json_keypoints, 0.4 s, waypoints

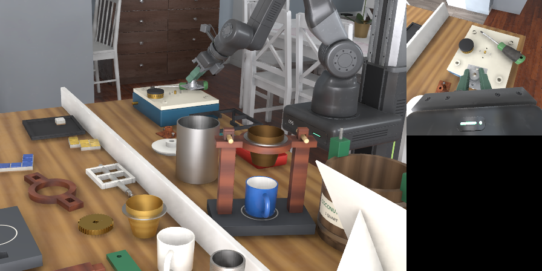R 436 -265 935, 30 -61 -73, -90 -44 1, 21. Base. Camera 1314 1323 1403, -47 -81 -34, -87 49 4
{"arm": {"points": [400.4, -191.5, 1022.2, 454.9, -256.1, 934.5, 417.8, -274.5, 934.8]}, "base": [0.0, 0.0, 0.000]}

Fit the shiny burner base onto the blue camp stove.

{"arm": {"points": [414.7, -284.4, 1017.1, 451.8, -359.9, 930.9, 432.9, -366.6, 931.0]}}
